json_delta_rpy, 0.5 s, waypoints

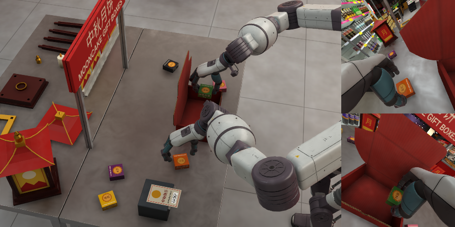R 670 -114 924, 0 0 -100, 100 -1 0, 53, tips 21 20 153, 30 94 154, 6 94 154. L 715 211 869, 0 0 -100, -92 -39 0, 75, tips 21 -11 153, 30 -106 155, 6 -106 154. Base. Camera 538 1250 2246, 14 -66 -74, -98 -21 0

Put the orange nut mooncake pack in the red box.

{"right": {"position": {"x": 7.9, "y": -0.6, "z": -78.3}, "rotation": {"roll": 0.0, "pitch": 0.1, "yaw": 0.0}, "grip": 0.32, "thumb": {"thumb_x": 0.0, "thumb_y": 7.0, "thumb_z": 0.0}, "index": {"index_x": 0.0, "index_y": -4.0, "index_z": 0.0}, "middle": {"middle_x": 0.0, "middle_y": -3.0, "middle_z": 0.0}}, "left": {"position": {"x": -0.9, "y": -1.3, "z": -44.1}, "grip": 0.45, "thumb": {"thumb_x": 0.1, "thumb_y": -9.1, "thumb_z": 0.0}, "index": {"index_x": 0.0, "index_y": 10.8, "index_z": 0.0}, "middle": {"middle_x": 0.0, "middle_y": 10.7, "middle_z": 0.1}}, "base": {"forward": 0.0, "left": -0.1, "turn_left": 0.0}}
